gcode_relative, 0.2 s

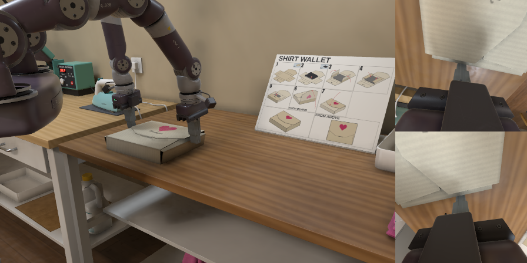R 520 70 46, 7 5 -100, 82 56 9, 0. L 351 320 48, 7 5 -100, -83 -56 -9, 0. Base. Camera 235 -951 397, 26 92 -29, 96 -29 -4

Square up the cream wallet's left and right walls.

T1 G91 G1 X-3.8 Y5.5 Z-0.1 A0.1 B0.2 C0.0 S0.0
T2 G91 G1 X3.8 Y-6.3 Z0.6 A0.0 B0.0 C0.0 S0.3
